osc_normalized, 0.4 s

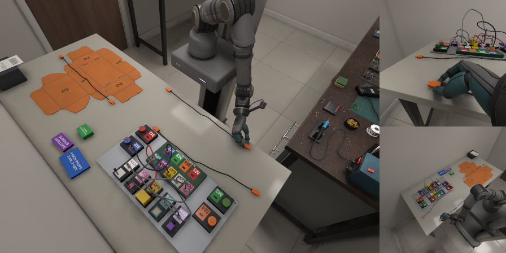R 276 429 11, 12 70 -71, 99 -12 6, 4, tips 15 27 104, 15 50 106, 5 37 55. Base. Camera 748 511 696, -45 -36 -82, -67 74 5

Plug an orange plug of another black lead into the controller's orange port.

[0.154, -0.055, 0.425, -0.260, -0.272, 0.331, 1.00, 0.001, -0.067, 0.031, -0.013, 0.063, 0.032, 0.000, 0.006, -0.010, 0.000, 0.000, 0.000]
